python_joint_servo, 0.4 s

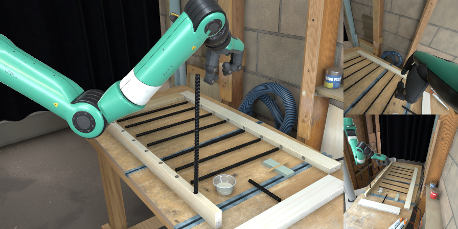R joints 88 49 85 48 -108 -21, 277 -644 1203, 28 18 -94, 80 -58 13, 14, tips 24 34 133, 26 82 135, 8 54 93. Camera -645 -738 1513, 88 23 -41, 22 -97 -7
arm.servo_j([1.540, 0.857, 1.487, 0.832, -1.883, -0.367])
arm.gripper.move(0.014)
arm.move_thumb(0.024, 0.034, 0.133)
arm.move_index(0.026, 0.082, 0.135)
arm.move_middle(0.008, 0.054, 0.093)

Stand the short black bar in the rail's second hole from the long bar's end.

arm.servo_j([1.639, 0.942, 1.198, 0.807, -1.763, -0.477])
arm.move_thumb(0.023, 0.034, 0.133)
arm.move_index(0.025, 0.083, 0.135)
